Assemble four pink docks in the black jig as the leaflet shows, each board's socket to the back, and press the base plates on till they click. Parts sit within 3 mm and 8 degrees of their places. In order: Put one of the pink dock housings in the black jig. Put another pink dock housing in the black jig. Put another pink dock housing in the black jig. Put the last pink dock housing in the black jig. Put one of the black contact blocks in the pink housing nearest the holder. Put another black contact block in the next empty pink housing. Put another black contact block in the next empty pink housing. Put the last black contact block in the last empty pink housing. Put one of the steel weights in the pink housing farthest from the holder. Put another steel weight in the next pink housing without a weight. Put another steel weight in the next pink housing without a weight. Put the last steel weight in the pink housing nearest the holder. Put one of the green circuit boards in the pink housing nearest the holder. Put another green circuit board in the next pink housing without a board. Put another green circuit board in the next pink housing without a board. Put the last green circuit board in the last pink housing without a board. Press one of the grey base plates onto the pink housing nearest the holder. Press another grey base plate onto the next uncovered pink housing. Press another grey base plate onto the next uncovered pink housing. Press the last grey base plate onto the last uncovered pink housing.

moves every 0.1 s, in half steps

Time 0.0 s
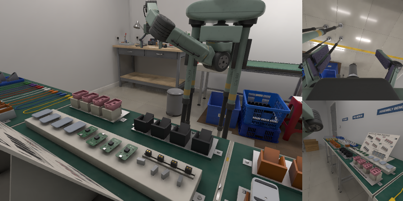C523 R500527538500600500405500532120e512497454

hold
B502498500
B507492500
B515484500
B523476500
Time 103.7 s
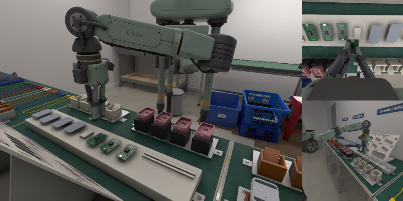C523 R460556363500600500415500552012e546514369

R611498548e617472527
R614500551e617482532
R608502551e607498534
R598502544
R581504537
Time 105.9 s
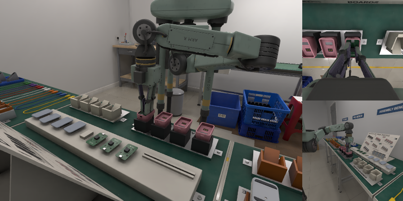C523 R495561379500600500415500552012e584515380

hold
R500498500500500500509
hold
hold
hold
R494494495
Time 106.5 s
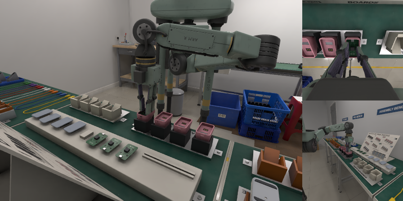C523 R495561379500600500415500552021e584515381

R487482488
R466478472
R439484449
R418494430
R412498421
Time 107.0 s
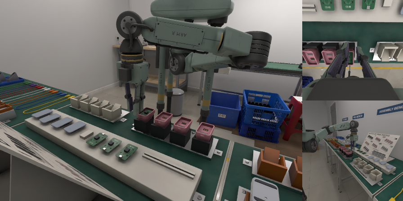C523 R483557369500600501415500552021e572513375

R408500420
R414502425
R424506435
R440512447
R463518466
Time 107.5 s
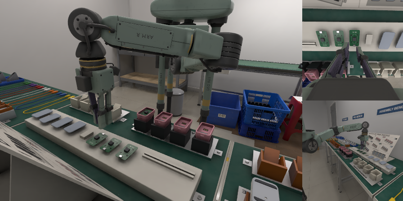C523 R462558351501600501415500552021e549513369

R482518484
R493514493
hold
hold
hold
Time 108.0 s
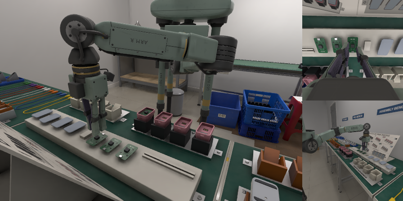C523 R460561349500600500415500552021e547515369

hold
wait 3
R500508500
R500516500
R500526500
R499530499
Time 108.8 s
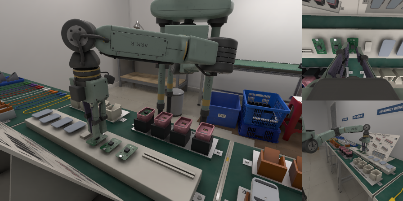C523 R460564349500600500415500552021e547516368

R499524499
R500514500
R500506500
hold
hold
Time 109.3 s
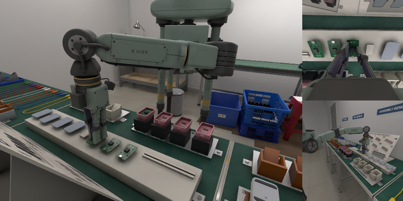C523 R460568348500600500415500552021e547518368

R500500500500500500488
hold
hold
hold
hold
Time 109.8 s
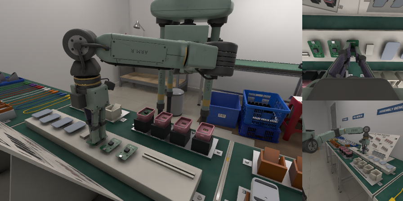C523 R460568348500600500415500552012e547518368

hold
R500482500500498500497
R501464501500490500497
R510448507500462500497
R523448510500432500500
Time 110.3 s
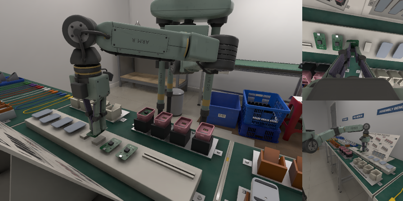C523 R461560349500600500406500535012e548514369

R537462516500412500500
R549480521500404500500
R555492523500400500500e557464523
R556498525500402500500e558464526
R556500525503404500500
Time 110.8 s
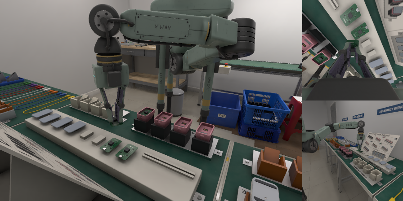C523 R475556355500600499413500450012e561505374

R556502525503402500500e557494520
R556500525500402500500e555500521
R556500525500402500500e556508519
R556500525501402499500e556504522
R556500525503402500500e554490531
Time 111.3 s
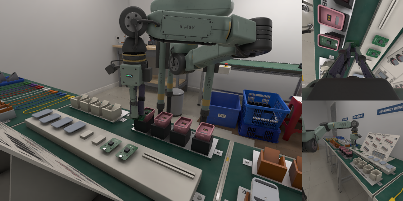C523 R490556362500600500485500401012e576504380

R556500525500402500500e554500531
R556498525500400500500e552500532
R556500525503402500500e551506531
R556500525503404500500e551506533
R555504523501414499500e548496539
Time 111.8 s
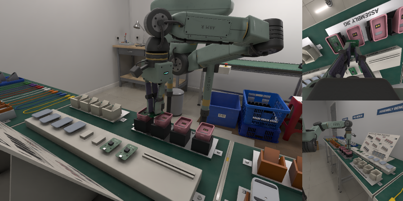C523 R505556368499600500567500426012e591504389

R549506521501428499500
R535508516501454499500
R519510509500480500500
R507508504
hold
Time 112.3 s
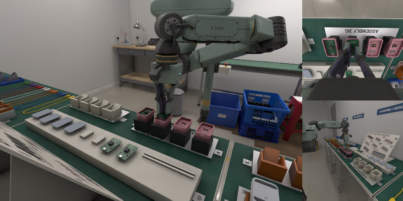C523 R511558371500600500585500448012e598502396

hold
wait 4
R498504496
R497510494
R498512496
R499512499
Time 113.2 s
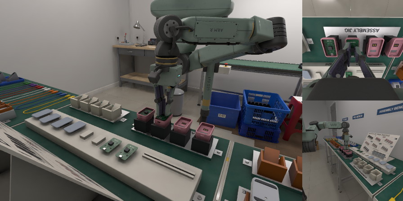C523 R511559370500600500585500447012e598503395

R499510499
R500508500
R500504500
hold
hold
R500500500500500500509
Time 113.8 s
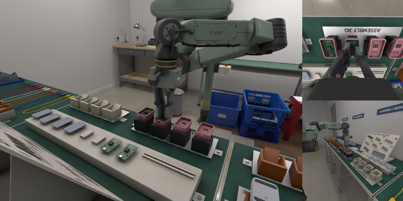C523 R510561370500600500585500447012e598504395

hold
hold
hold
hold
hold
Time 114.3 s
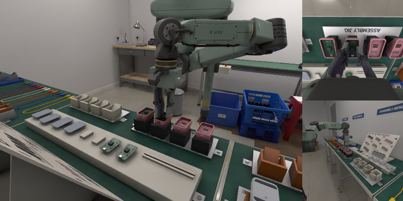C523 R510561370500600500585500447021e597504395

R496494496
R485482489
R462478473e465508465
R432484450e434524436
R410494433e409518427
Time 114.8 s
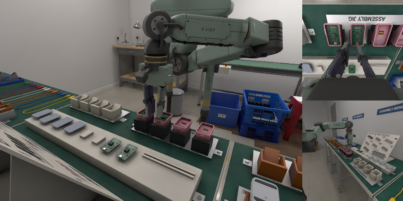C523 R500557363500600500585500447021e590505388

R401498427
R401500427
R405500431
R416506438
R436512454
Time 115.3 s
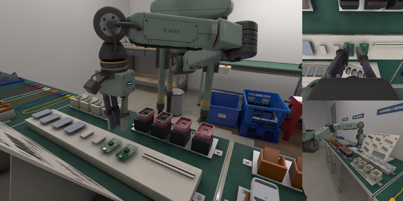C523 R476558345500600501585500447021e563506374

R458516469
R480518484
R493514493
hold
hold
hold
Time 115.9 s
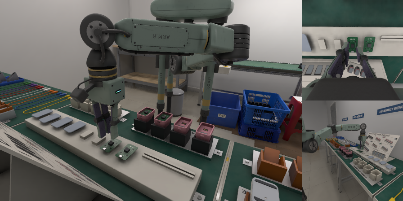C523 R472561342500600500585500447021e557508372

hold
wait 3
R500508500
R500516500
R500526500
R500528500
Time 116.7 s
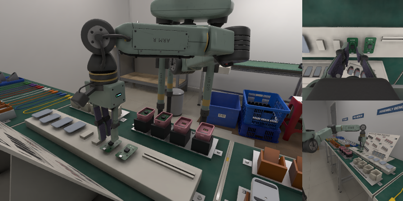C523 R472564342500600500585500447021e557510372

R499524501
R499516501
hold
hold
R500500500500500500488
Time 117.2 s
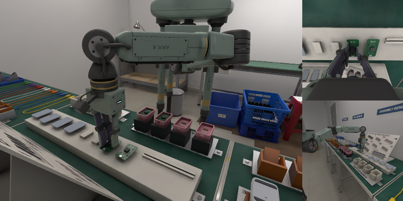C523 R471568342500600500585500447021e557511371

hold
hold
hold
hold
hold
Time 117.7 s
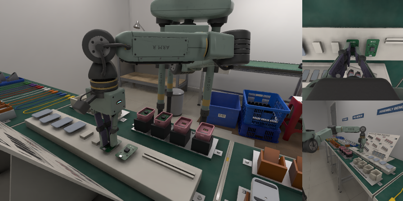C523 R471568342500600500585500447012e557511371

hold
hold
R500480500
R504460501
R524444509
R552442518
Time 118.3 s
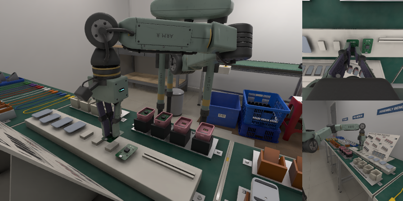C523 R475559344500600500585500447012e559508373

R585464529
R610488540
R626500546
R628500547e617510562
R625500545e609514568
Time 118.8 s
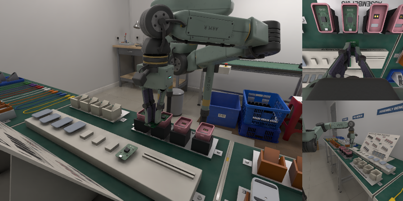C523 R505556354499600499585500447012e586506385

R615502541e596518570
R598504536
R575506528
R546508515
R523512508
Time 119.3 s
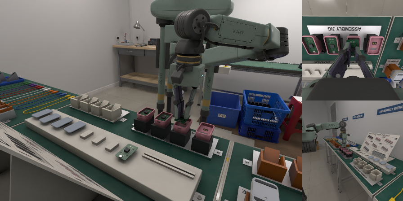C523 R525557361499600500585500447012e605510400

hold
R501504501
hold
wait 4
R500506497
R498514496
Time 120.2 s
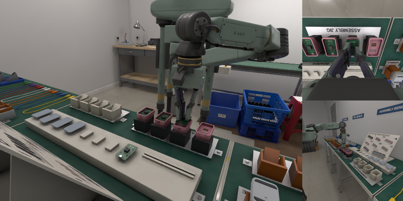C523 R526558361500600500585500447012e606511401

R500516497
R500514500
hold
hold
hold
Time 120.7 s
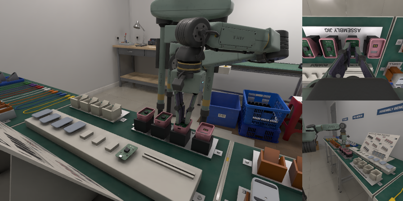C523 R525561361500600500585500447012e606512400

R500500500500500500509
hold
hold
hold
R494494495
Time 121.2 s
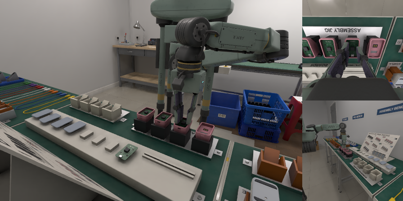C523 R525561361500600500585500447021e606512400

R484482488
R461478475
R429484456
R403492440
R393498433
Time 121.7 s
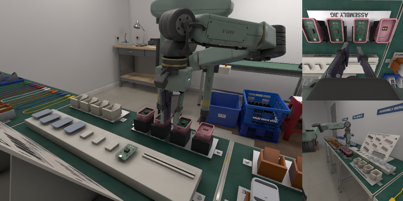C523 R511557352500600501585500447021e593508389

R394500435
R398502436
R413506444
R432512456
R454518471
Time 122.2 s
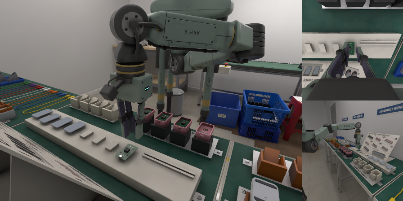C523 R487558337500600501585500447021e568508375

R478518485
R494514495
hold
hold
R500500500
hold
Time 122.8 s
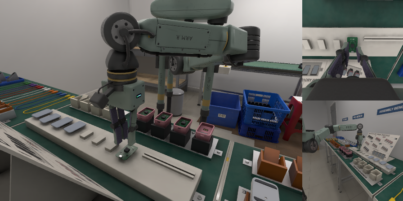C523 R484561335500600500585500447021e565509374

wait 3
R500508500
R500516500
R500526500
R499530501
R499526501
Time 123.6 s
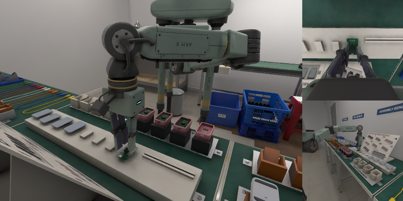C523 R484566335500600500585500447021e565511373

R500516500
R500506500
hold
R500500500500500500489
hold
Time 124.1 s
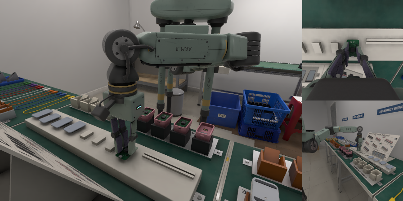C523 R484568335500600500585500447020e566512373

hold
hold
R500500500500500500496
hold
hold
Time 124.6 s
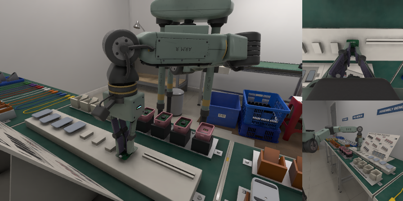C523 R484568335500600500585500447012e566512373

hold
R500484500
R501466501
R513448504
R532442510
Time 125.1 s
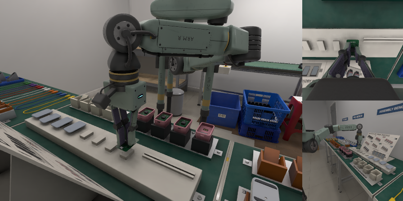C523 R486560336500600500585500447012e566509374

R566458520
R597482530e588500538
R612496533
R616500534
R615502535
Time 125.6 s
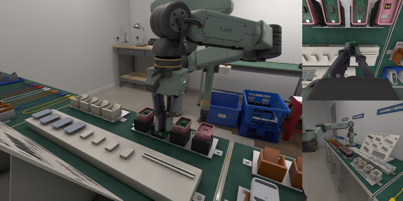C523 R512556344499600499585500447012e588508385

R613502537
R609502535
R599502532
R580504525
R560506518
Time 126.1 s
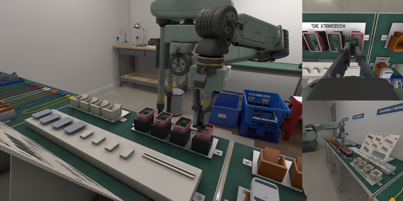C523 R537556352499600500585500447012e608511403

R534508510
R517510505
R504508501
hold
R500500500
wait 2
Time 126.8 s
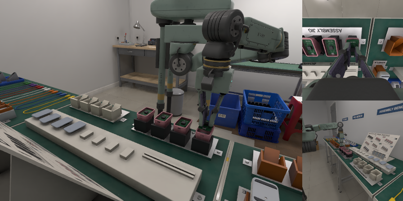C523 R541558352500600500585500447012e611513407

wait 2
R497508497
R497516494
R498516496
R500512500
R499508501
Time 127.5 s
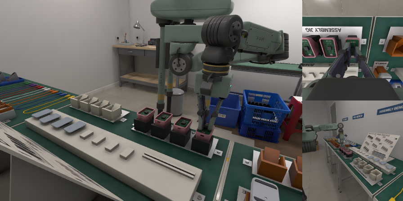C523 R540561352500600500585500447012e611514406

hold
R500500500
hold
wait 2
R500500500500500500510
R500500500500500500509
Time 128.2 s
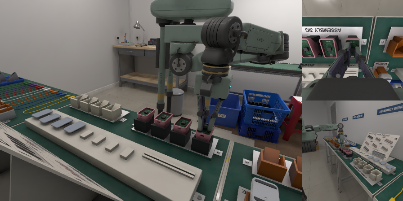C523 R540561352500600500585500447013e611514406

hold
hold
R497500500500500500540
R487488502500502500540
R468478508500504500540
